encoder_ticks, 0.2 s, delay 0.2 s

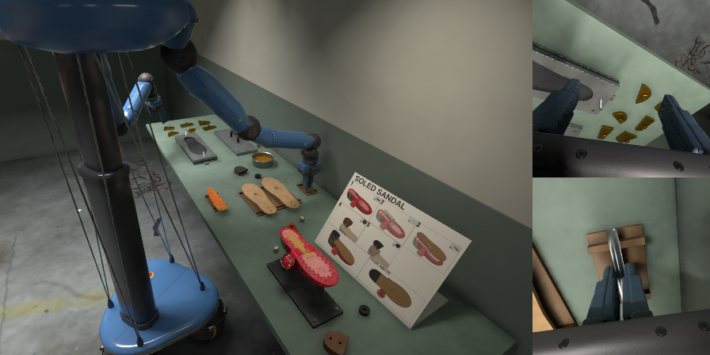R joints 38 35 43 0 -78 88, 507 -546 846, 0 0 -100, 81 -59 0, 11. L joints 17 6 115 0 -103 -28, 492 343 1007, 28 9 -95, 17 97 14, 94. Torso joints 786. Base. Camera -746 -951 1641, 77 38 -51, 46 -89 4
2477,2442,2540,2049,1165,3053,11,2242,2111,3354,2046,876,1726,94,786,0,0,2048

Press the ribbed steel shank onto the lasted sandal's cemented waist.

2477,2437,2559,2049,1151,3053,0,2242,2111,3354,2046,876,1726,94,786,0,0,2048
